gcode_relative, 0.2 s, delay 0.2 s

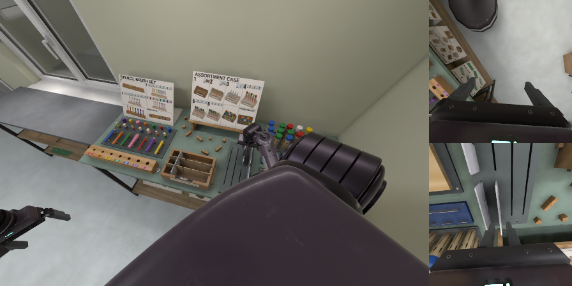R 355 -503 922, 16 -24 -96, 83 56 0, 24. L 509 343 1068, 0 0 -100, 0 100 0, 110. Base. Head -41 54. Camera 110 -47 1632, 44 -38 -81, -65 -76 0

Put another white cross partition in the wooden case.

G4 P0
